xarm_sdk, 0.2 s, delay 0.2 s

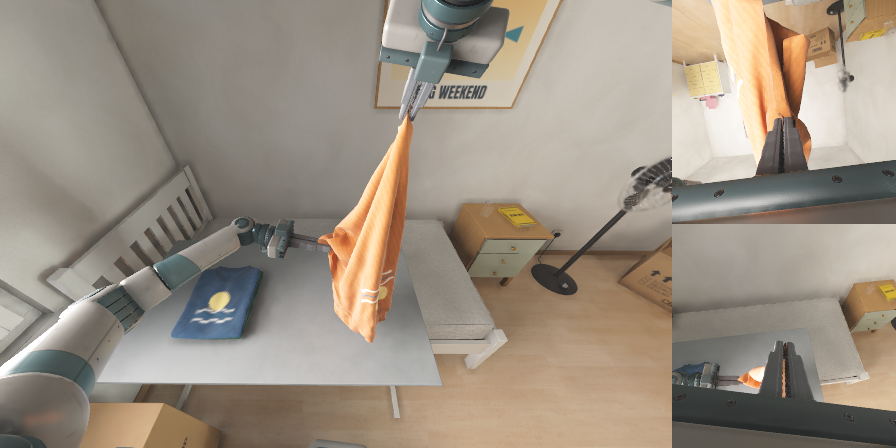R 595 -80 812, 68 0 -74, -13 -98 -12, 5. L 619 82 417, 0 -99 -17, 100 0 0, 3. Base. Camera 142 9 921, 76 7 -65, 9 -100 0
right.set_servo_cartesian([595.0, -80.2, 812.5, -170.7, -41.8, -14.0])
right.set_gripper_position(31)
left.set_servo_cartesian([618.9, 82.0, 416.7, 179.7, 80.2, 89.9])
left.set_gripper_position(18)
base.move(0.0, 0.0, 0.0)

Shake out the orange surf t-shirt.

right.set_servo_cartesian([595.9, -118.9, 804.5, -172.1, -43.6, -11.4])
right.set_gripper_position(19)
left.set_servo_cartesian([614.8, 144.4, 495.8, 178.1, 70.0, 89.8])
left.set_gripper_position(0)
